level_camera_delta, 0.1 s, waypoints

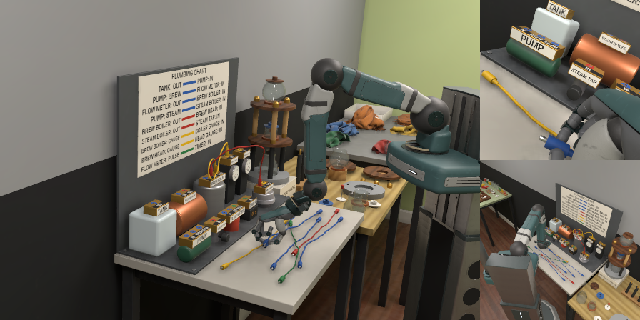R 126 751 1674, -16 94 -29, -94 -5 34, 2, tips 18 34 106, 19 57 107, 7 44 65. Base. Camera 777, 2 27 96, 100 -6 0

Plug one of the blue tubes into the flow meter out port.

R490470520532471514499t501508496i501492496m500500499 B500500501
